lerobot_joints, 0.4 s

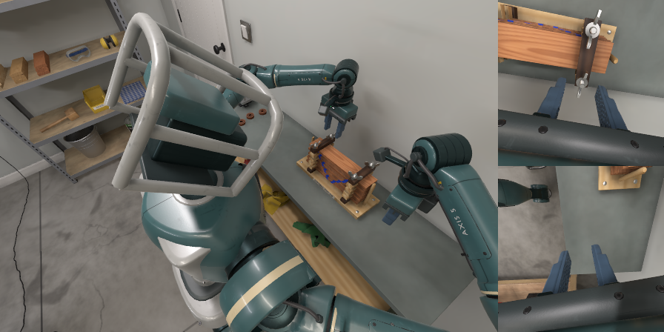R joints 107 56 -84 116 -72 104 -38, 383 -227 231, 0 0 -100, 98 18 0, 31. L joints 98 22 -86 76 -84 99 -128, 527 95 187, 0 1 -100, 5 100 1, 43. Torso joints 409. Base. Camera 6 -294 750, 27 59 -76, 84 -53 -11
{"right_j1.pos": 107.0, "right_j2.pos": 56.0, "right_j3.pos": -83.9, "right_j4.pos": 115.7, "right_j5.pos": -72.4, "right_j6.pos": 103.6, "right_j7.pos": -37.9, "right_grip.pos": 28, "left_j1.pos": 98.5, "left_j2.pos": 21.8, "left_j3.pos": -86.4, "left_j4.pos": 76.4, "left_j5.pos": -84.2, "left_j6.pos": 98.6, "left_j7.pos": -127.5, "left_grip.pos": 39, "t1.pos": 409.1, "forward.pos": 0.0, "left.pos": 0.0, "turn_left.pos": 0.0}

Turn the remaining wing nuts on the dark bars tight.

{"right_j1.pos": 105.3, "right_j2.pos": 42.3, "right_j3.pos": -83.9, "right_j4.pos": 106.0, "right_j5.pos": -74.4, "right_j6.pos": 102.1, "right_j7.pos": -40.2, "right_grip.pos": 26, "left_j1.pos": 99.1, "left_j2.pos": 22.0, "left_j3.pos": -87.3, "left_j4.pos": 76.6, "left_j5.pos": -83.2, "left_j6.pos": 98.0, "left_j7.pos": -76.8, "left_grip.pos": 39, "t1.pos": 409.1, "forward.pos": 0.0, "left.pos": 0.0, "turn_left.pos": 0.0}
